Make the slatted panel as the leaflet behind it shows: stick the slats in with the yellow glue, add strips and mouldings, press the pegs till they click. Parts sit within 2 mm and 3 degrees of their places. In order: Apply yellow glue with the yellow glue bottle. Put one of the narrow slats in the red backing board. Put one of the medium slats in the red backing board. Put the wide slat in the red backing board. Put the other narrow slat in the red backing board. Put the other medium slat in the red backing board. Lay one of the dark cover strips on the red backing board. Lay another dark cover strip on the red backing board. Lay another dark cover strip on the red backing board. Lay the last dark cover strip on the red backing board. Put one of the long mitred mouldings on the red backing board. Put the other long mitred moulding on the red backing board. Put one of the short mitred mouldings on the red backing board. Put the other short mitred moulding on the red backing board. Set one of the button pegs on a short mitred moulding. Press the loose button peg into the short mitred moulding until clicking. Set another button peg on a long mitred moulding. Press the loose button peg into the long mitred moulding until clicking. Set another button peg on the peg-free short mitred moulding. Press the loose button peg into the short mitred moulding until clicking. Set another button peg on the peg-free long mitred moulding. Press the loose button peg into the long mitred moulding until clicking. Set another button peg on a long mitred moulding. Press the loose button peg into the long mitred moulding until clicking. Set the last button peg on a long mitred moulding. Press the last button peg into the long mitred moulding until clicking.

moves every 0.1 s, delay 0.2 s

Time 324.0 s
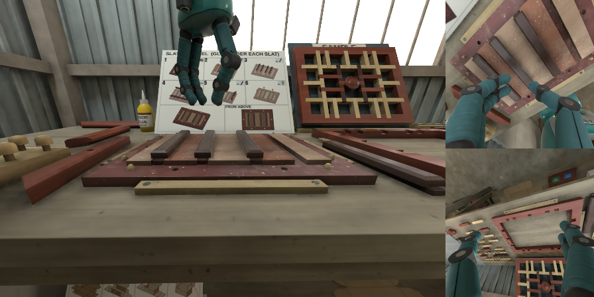C517 R609473271524594524405517527126t500425646i512574647m488574647e634442198 L499497313499600501563501422030t500524646i512477647m488477647e427449319 E514517

L533499492500545499500e533503505
L533500491500545500500
L533501491501545500500
L533501492501545499500
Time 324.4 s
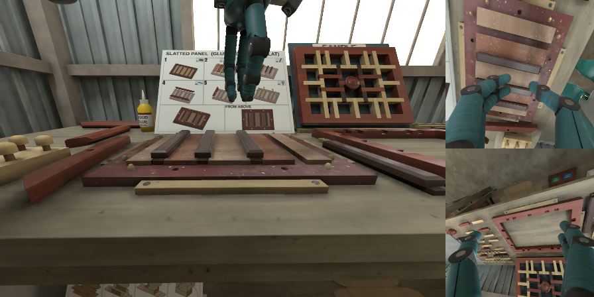C517 R609473271524594524405517527126t500425646i512574647m488574647e634442198 L513496310501600500501500400030t500524646i512477647m488477647e441451322 E514517

L535501492500545499500
L537501491501545499500
L540501489501545499500
L541501489501543499500
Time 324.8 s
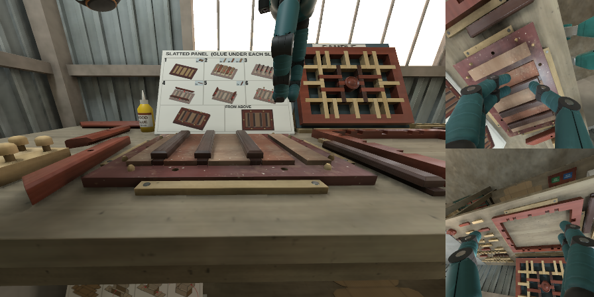C517 R609473271524594524405517527126t500425646i512574647m488574647e634442198 L528497306502600500439501421030t500524646i512477647m488477647e457454321 E514517

L536501491501535500500
L528501493501525500500
L515501496501513499500
L505500499
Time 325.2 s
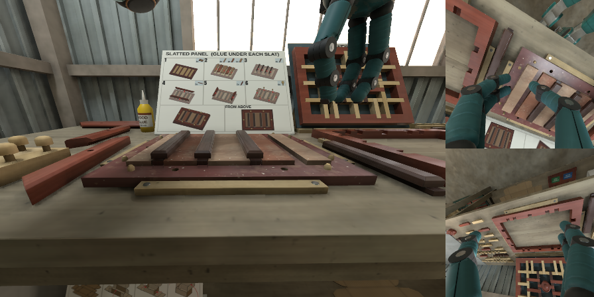C517 R609473271524594524405517527126t500425646i512574647m488574647e634442198 L544497301502600500406502466030t500524646i512477647m488477647e472455317 E514517

hold
L500500500500500500500
hold
hold
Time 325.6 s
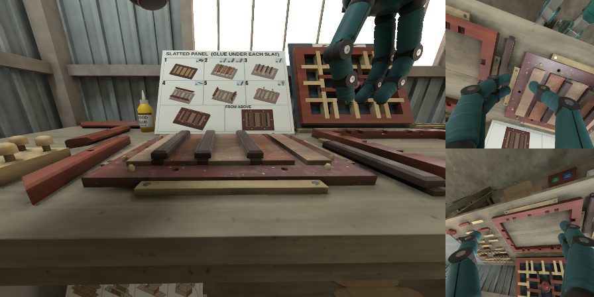C517 R609473271524594524405517527126t500425646i512574647m488574647e634442198 L547497301503600501404503473030t500524646i512477647m488477647e473455317 E514517

B500500499
B503504490
B507511473
B512519455
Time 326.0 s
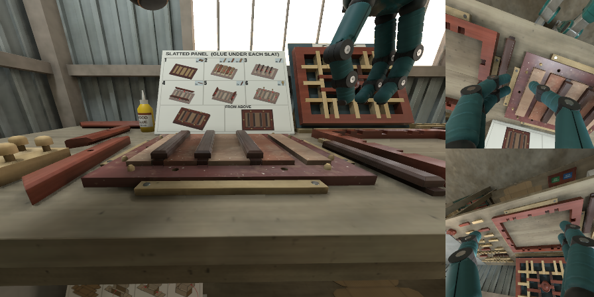C517 R609473271524594524405517527126t500425646i512574647m488574647e633442198 L547498301503600501404503473030t500524646i512477647m488477647e474455318 E514517

B515524443
B516525439
B515523443
B512519453
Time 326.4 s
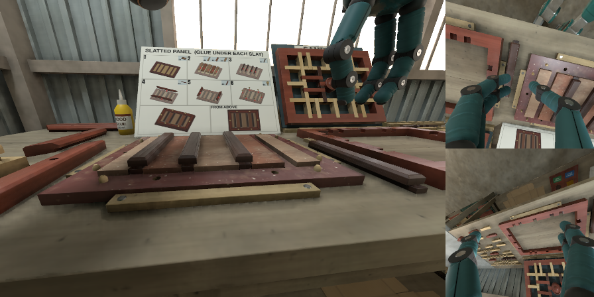C517 R609473271524594524405517527126t500425646i512574647m488574647e632442196 L547497301503600501404503473030t500524646i512477647m488477647e475455319 E514517

B508512470
hold
hold
hold
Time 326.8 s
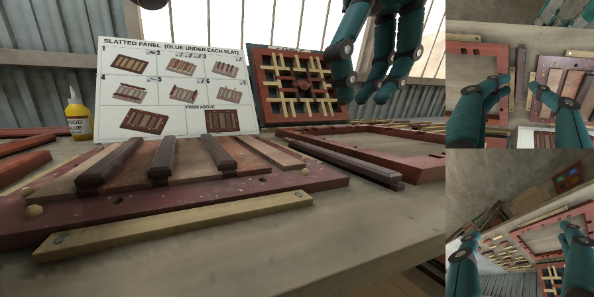C517 R609473271524594524405517527126t500425646i512574647m488574647e634442198 L547498301503600501404503473030t500524646i512477647m488477647e474455317 E514517

hold
hold
hold
hold
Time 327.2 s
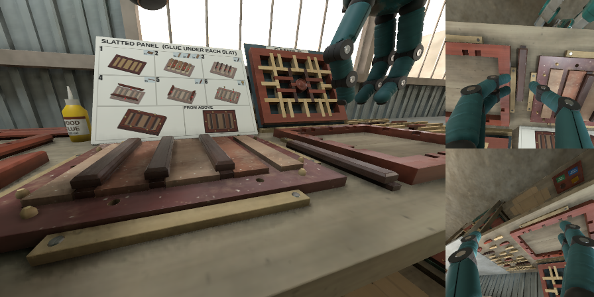C517 R609473271524594524405517527126t500425646i512574647m488574647e634442198 L547498301503600501404503473030t500524646i512477647m488477647e473455317 E514517

L501509501
L501518501
L500519501
L500513500
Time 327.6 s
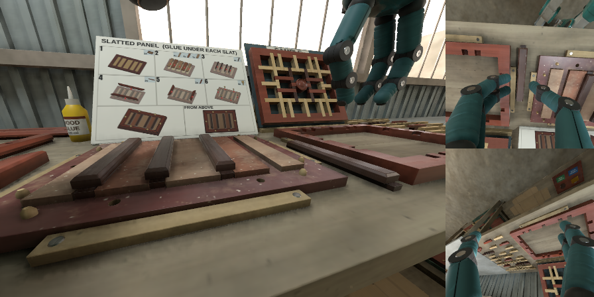C517 R609473271524594524405517527126t500425646i512574647m488574647e634442198 L547500301503600501404503473030t500524646i512477647m488477647e473457317 E514517

L500508500
L500504500
L500502500
hold
